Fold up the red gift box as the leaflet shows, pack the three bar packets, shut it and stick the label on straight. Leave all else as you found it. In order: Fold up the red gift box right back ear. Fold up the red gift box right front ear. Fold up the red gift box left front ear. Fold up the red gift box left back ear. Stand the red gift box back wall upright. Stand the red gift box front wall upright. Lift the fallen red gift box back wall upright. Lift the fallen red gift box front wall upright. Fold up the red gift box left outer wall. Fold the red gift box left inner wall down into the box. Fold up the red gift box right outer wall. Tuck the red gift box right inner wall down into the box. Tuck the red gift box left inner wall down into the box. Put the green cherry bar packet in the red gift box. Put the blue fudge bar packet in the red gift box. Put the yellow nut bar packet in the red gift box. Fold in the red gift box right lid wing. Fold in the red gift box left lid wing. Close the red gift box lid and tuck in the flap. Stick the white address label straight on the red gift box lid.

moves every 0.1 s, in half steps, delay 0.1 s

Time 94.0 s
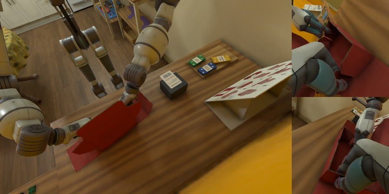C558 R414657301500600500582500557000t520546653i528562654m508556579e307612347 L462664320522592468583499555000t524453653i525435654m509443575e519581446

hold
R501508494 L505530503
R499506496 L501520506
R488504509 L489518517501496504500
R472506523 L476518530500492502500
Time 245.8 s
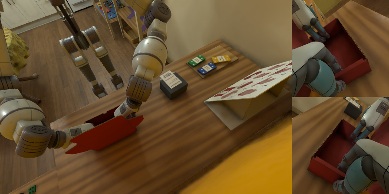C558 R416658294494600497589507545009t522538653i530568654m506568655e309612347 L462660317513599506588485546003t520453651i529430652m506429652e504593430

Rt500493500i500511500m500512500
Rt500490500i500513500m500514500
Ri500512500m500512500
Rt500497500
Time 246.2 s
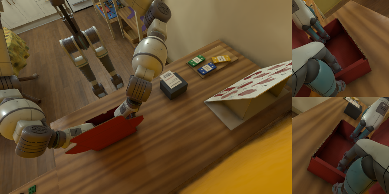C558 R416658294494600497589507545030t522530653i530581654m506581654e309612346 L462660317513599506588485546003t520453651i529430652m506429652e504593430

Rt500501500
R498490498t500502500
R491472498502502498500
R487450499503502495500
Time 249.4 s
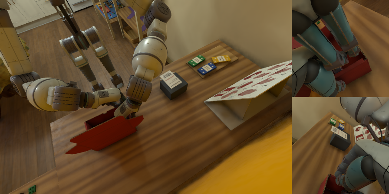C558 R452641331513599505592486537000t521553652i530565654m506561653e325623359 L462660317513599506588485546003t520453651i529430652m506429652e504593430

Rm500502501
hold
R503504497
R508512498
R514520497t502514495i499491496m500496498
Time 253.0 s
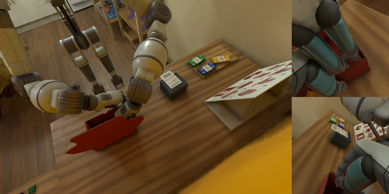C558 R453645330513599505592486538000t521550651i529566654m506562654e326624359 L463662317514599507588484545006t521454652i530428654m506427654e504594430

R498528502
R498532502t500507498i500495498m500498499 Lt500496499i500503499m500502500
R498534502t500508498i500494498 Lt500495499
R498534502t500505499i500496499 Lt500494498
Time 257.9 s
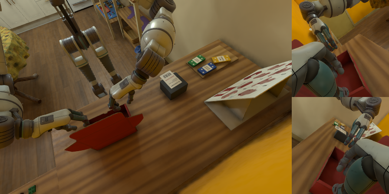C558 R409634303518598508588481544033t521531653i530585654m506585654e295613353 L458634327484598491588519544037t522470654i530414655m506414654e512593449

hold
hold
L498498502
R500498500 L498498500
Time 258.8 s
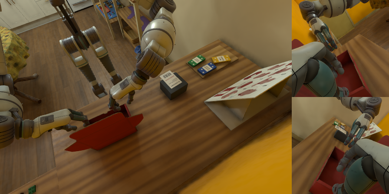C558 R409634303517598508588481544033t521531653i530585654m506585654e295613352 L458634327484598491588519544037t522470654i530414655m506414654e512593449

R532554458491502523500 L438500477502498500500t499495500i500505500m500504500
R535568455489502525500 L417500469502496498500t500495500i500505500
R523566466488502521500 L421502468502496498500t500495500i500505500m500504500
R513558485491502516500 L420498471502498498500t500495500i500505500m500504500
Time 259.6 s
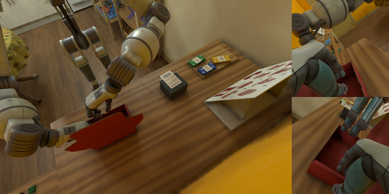C558 R414653295497600499590504543033t521531653i530585654m506586654e306612347 L432634318486599493587516547017t522460654i530424655m506422654e503597434

R502538500499500504500t500501500m500499500 L426504471500498498500t500495500i500506500m500505500
R500524500t500505500i500497500m500495500 L439514475500498498500t500495500i500506500m500506500
R500510502 L448524479t500495500i500506500m500506500
R500500500498500500500t500504500i500496500m500495500 L459534482t500495500i500505500m500506500
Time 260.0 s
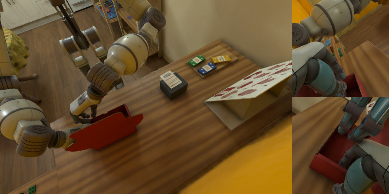C558 R414661295494600498590507543031t522532653i530584654m506584654e307613348 L418635312488599493586514548005t522454654i530431655m506428655e496598426

Rt500503500i500496500m500495500 L467534483500500500500t500495500m500506500
R500500500t500503500m500495500 L481524490t500496499i500504499m500502499
Rt500503500i500496500m500495500 Lt500494498i499504498m500502499
Rt500504500i500496500m500495500 Lt500496498
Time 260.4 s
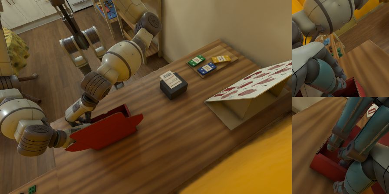C558 R414661295493600497590507543020t522537653i530579654m506577654e307613348 L411642309488599494586514549000t522450654i530435655m506434655e491601422

Rt500504500i500496500m500495500 Lt500496499i500503499
Rt499504500i500496500m500495500 L500500500t501496499m500501500
Rt499504500i500496500m500495500
Rt500504500i500496500m500499500
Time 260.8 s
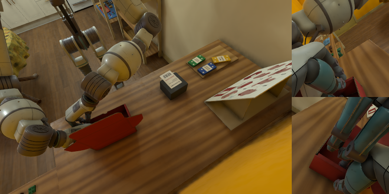C558 R414661295493600497590507543010t522542653i530574654m506572655e307613348 L411642309488599493586514549000t521449653i530435655m506435654e491601422

Rt500499500i500496500 Lt500497499i499503499
Ri500496500
R502502498t500503499i500500499m500498499 L502500498
Rt501508498i500499499m500497499
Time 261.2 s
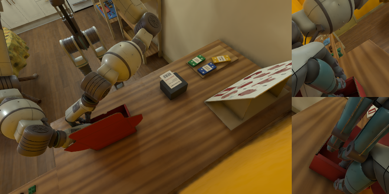C558 R414661295493600497590507543008t521541654i530570655m506571655e307613348 L411642309488599493586514549000t521449653i530434655m506436654e491601422

Rt501512497i500497498m500496498
R500500500i500495498
Ri500495499
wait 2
Li500503499
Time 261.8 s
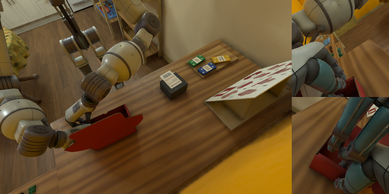C558 R414661295493600497590507543005t522544653i530570654m506570654e307613348 L411642308488599493586514549000t521449653i530434655m506436654e491601422

hold
hold
hold
hold
hold
hold
hold
Li500502499
hold
hold
Li500503499
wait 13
L500512500
L500524500
L500532500
L500528500
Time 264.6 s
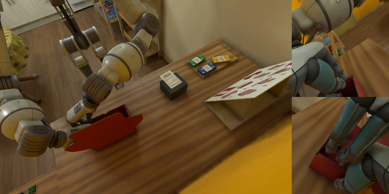C558 R414661295493600497590507543005t522544653i530570654m506570654e307613348 L411645308488599493586514549000t521449653i530434655m506436654e490602422

L502526500
L502522500
L500520498
L500520500
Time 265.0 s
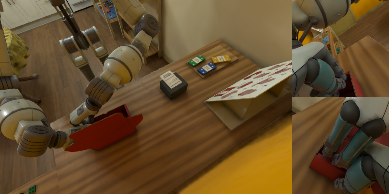C558 R414661295493600497590507543005t522544653i530570654m506570654e307613348 L411649308488599493586514549000t521449653i530435655m506436654e489604423

L500522500
L500526500
hold
L500526500t500497499i500501500
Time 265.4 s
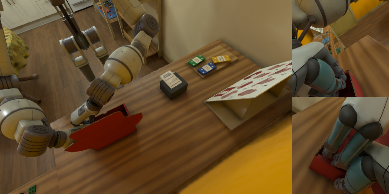C558 R414661295493600497590507543005t521544653i530569654m506570654e308613348 L411650308487599492586515548000t521450653i530436655m506438653e488604424

hold
hold
Li500501499
hold
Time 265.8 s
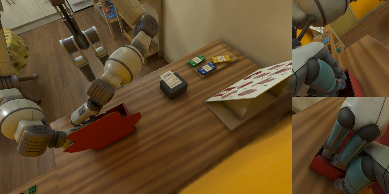C558 R414661295493600497590507543005t521544653i530569654m506570654e307613348 L411651308487599491586516548000t521450653i530435655m506439652e488605424

hold
hold
L500524498
L500530498
L500534498
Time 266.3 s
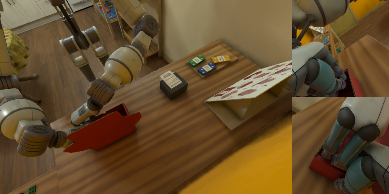C558 R414661295493600497590507543005t521544653i530569654m506570654e307613348 L411651308487599491586516548000t521450653i530435654m506439652e488605424

L500538498
L500538500
hold
hold
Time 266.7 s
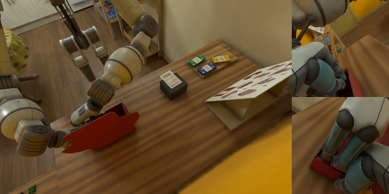C558 R414661295493600497590507543006t520543653i530569654m506570654e307613348 L410652308486599490586517548000t521450653i530435654m506439652e488605424

L502536500
hold
Li500501500
hold
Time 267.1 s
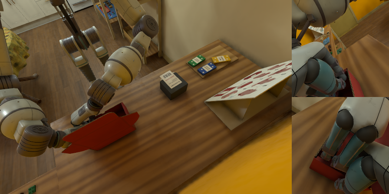C558 R414661295493600497590507543006t520543653i530569654m506570654e307613348 L410652308486598489586517548000t521450653i530436654m506439652e488606425

hold
L507520503
Rt503508498i499497499m500497499 L509504504
Rt501502500i500499500m500499500 L509482502
R502496498t500499500i501500500m500501500 L504460501
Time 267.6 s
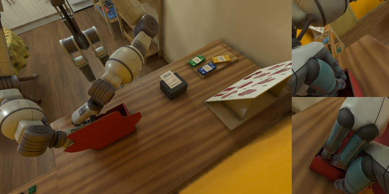C558 R414661295493600497590507543006t521543653i530569654m505570654e307613348 L412651309487599491586516549000t521450653i530435655m506438653e488605425

R498478498i500501500 L502440500
R496462499502502498500t500499500 L507436505
R494446499503502495500t500499500i500501500m500501500 L531442518t500502499i500497500m500494500
R494440501504500491500t500497500i500503500m500503500 L558452532t500513500i500485502m500486501
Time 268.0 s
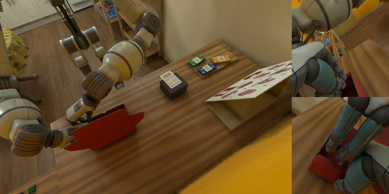C558 R414655294495600497590506542009t520541653i530571654m505572655e307612347 L413639309488599492586514549000t521449653i530435655m506436654e491602423

R489432513507500486500t500494500i500507500m500508500e479500507 L584470539500502502500t500519500i500481501m500484500
R481430527512500479500t501492500i500511500m500510500 L594488536499504504500t501517500i500484499m500485500
R472432541515500474500t501491500i500511500m500510500 L598502534499506504500m500491500e547482553
R467434546512498471500t501495500i500509500 L605506528501504504500i500497499m499497500
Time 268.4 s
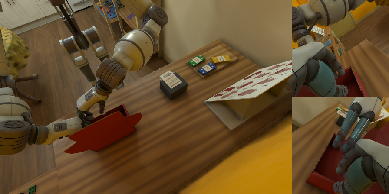C558 R412641297505600503591494541025t521535654i530580654m505580655e303611348 L429633316487599491587516546031t521467653i530416655m507415654e500598431

R477460536507498478500 L599504529503504503500t500500501i499500500m499499500
Ri500501500 L597506532501504504500
L597506530501504504500m500501500
L594506528501504504500
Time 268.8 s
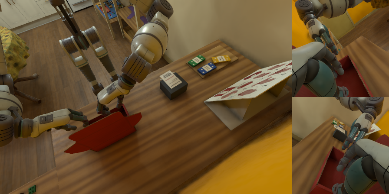C558 R409633303517598508589481542034t521531653i530586654m505585655e295613353 L449634322484598491588518543034t521469654i530415655m506414654e508594441

L561502517
L522502507
L498502500
hold
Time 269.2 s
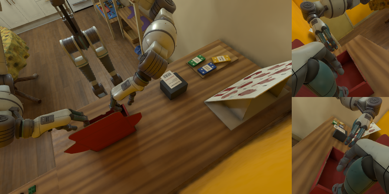C558 R409634303517598508589481542034t521531653i530585654m505585655e295613353 L459634326482598491589520542033t521469654i529415655m506415654e512593447

hold
hold
hold
R500502502 L500504502
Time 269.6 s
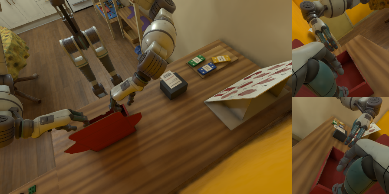C558 R409634303517598508589481542034t521531653i530585654m505585655e295613353 L459634325483598492589519542033t521469654i529415655m506415654e512593447

R500504502
hold
hold
hold
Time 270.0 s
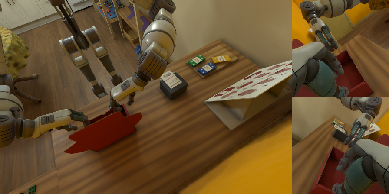C558 R409634303517598508589481542034t521531653i530585654m505585655e295613353 L459634326483598492589519542033t521469654i529415655m506415654e512593447

R480464474513520501500 L538500534502480498500t500503499i500497500m500497500
R458426448524540505500 L579498570503458495500t500507499i500494500m500494500
R444400431530550506500 L605496595505446493500t500510500i500491500m500491500e554462652
R445404436530550506500 L599496597505446495500t500511500i500490500m500490500
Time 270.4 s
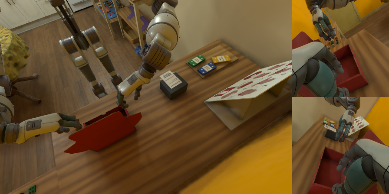C558 R404624296517597515595480524033t521531653i530585654m505585655e293611351 L469634334487599490580516558042t521473653i529411655m506411654e516591457

R444410435530552506500 L599498593505446495500t500511500i500489500m500489500
R444410431530552506500 L598498589505448493500t500511500i500489500m500489500
R444408431530550506500 L600498588507448492500t500508500
R444408433530550506500e480464474 L600500588507448492500
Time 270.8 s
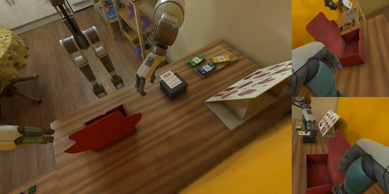C558 R393606284522593529597482485033t521531653i530585654m505585655e288605346 L490633352495599490554511584069t521486653i530397655m506397654e524581486

R445412436528550506500 L602504590505450495500
R454428441528550504500 L602504590505452493500
R491486461528552498500 L602506590505452493500
R535554482526552490500 L600510588505452493500
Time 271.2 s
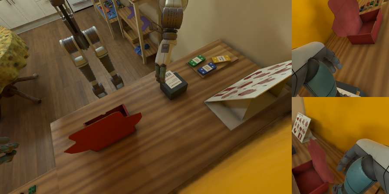C558 R383589271531587539586492450033t521531653i530585654m505585655e284597341 L511633371503600493522506597074t521489653i530395655m506395654e526567508

R562600501524552487500 L600514588505452495500
R571602505521552485500 L601512586505454495500
R571602507521552483500e541584583 L603512586505456493500
R567600508521548485500e549580581 L602518588507456492500
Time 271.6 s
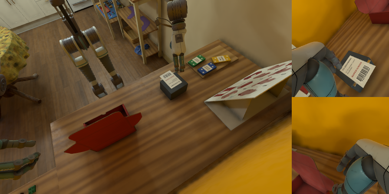C558 R395605270553576539562497422033t521531653i530585654m505585655e286609352 L531635389507600498489503599074t521489653i530395655m506395654e527550523

R544568506514532491500 L600520588505456493500
L601520586505456495500
L601520586505456495500
R500506502498500500500 L596528583505458495500
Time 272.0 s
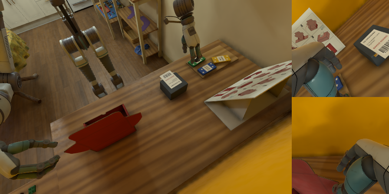C558 R403615271564569534546501411033t521531653i530585654m505585655e293619362 L552639407511599504460501592074t521489653i530395655m506395654e527534530

L574560565505468495500
L548586541503480495500
L521574520503490497500
L508532507502496498500
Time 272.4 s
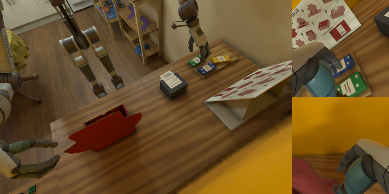C558 R403616271564569534546500411033t521531653i530585654m505585655e293619363 L565651419512599509443500582074t521489653i530395655m506395654e526533531

hold
L496500499
hold
hold
